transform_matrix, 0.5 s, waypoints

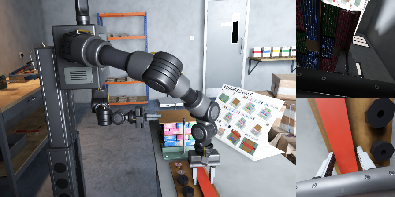R 530 -391 22, 0 0 -100, -100 -1 0, 55. L 392 -26 158, 99 -13 0, 0 0 100, 3. Base. Camera 308 -1192 583, 3 96 -27, 100 -4 -3
right matrix: 0.010 -1.000 0.003 0.530 -1.000 -0.010 -0.001 -0.391 0.001 -0.003 -1.000 0.022; gripper: 0.055
left matrix: 0.125 -0.003 0.992 0.392 0.992 0.002 -0.125 -0.026 -0.002 1.000 0.004 0.158; gripper: 0.003
base: 0.000 0.000 0.000

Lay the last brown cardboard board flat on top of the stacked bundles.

left matrix: 0.117 -0.003 0.993 0.392 0.993 0.002 -0.117 -0.026 -0.002 1.000 0.003 0.158; gripper: 0.013
